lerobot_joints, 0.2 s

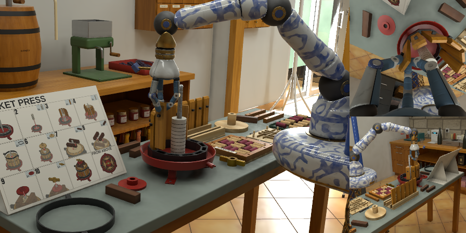R joints -56 41 -19 67 13 74 132, 454 405 227, -1 1 -100, -7 -100 -1, 6, tips 0 -20 146, 6 4 145, -6 4 144. Torso joints 519. Base. Camera -416 1544 572, 57 -78 -25, -80 -59 4
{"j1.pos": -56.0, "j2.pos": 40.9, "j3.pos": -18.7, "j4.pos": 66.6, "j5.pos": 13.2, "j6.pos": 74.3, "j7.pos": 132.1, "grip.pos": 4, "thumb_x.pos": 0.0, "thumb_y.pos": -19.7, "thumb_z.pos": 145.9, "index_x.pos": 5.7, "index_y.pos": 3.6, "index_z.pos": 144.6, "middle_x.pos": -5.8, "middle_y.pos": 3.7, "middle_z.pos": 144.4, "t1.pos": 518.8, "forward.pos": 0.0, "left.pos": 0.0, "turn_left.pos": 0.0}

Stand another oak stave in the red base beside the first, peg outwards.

{"j1.pos": -55.9, "j2.pos": 40.1, "j3.pos": -18.6, "j4.pos": 69.2, "j5.pos": 13.4, "j6.pos": 72.1, "j7.pos": 131.5, "grip.pos": 0, "thumb_x.pos": 0.0, "thumb_y.pos": -9.4, "thumb_z.pos": 140.8, "index_x.pos": -6.3, "index_y.pos": -3.9, "index_z.pos": 136.7, "middle_x.pos": 5.6, "middle_y.pos": -2.8, "middle_z.pos": 137.3, "t1.pos": 518.8, "forward.pos": 0.0, "left.pos": 0.0, "turn_left.pos": 0.0}
